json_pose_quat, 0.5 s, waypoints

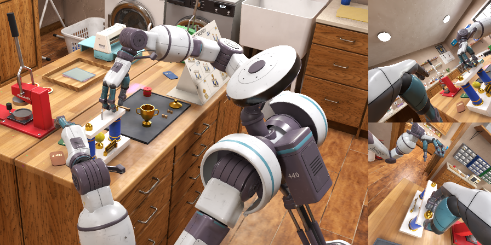R 692 75 182, 2 0 -100, -2 100 0, 31, tips 21 32 153, 34 83 154, 9 84 154. L 565 430 223, 69 -31 -66, -60 28 -75, 119, tips 21 14 152, 30 -130 154, 6 -130 154. Base. Camera -403 1302 1081, 47 -73 -51, -81 -58 8
{"right": {"position": [0.692, 0.075, 0.182], "rotation": [0.009, -0.011, 1.000, -0.002], "gripper": 0.031, "thumb": [0.021, 0.032, 0.153], "index": [0.034, 0.083, 0.154], "middle": [0.009, 0.084, 0.154]}, "left": {"position": [0.565, 0.430, 0.223], "rotation": [0.226, -0.492, 0.766, -0.347], "gripper": 0.119, "thumb": [0.021, 0.014, 0.152], "index": [0.030, -0.130, 0.154], "middle": [0.006, -0.130, 0.154]}, "base": [0.000, 0.000, 0.000]}

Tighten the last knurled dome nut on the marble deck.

{"right": {"position": [0.693, 0.077, 0.178], "rotation": [0.000, -0.319, 0.948, -0.005], "gripper": 0.018, "thumb": [0.021, 0.038, 0.153], "index": [0.034, 0.075, 0.154], "middle": [0.009, 0.075, 0.154]}, "left": {"position": [0.565, 0.430, 0.222]}}
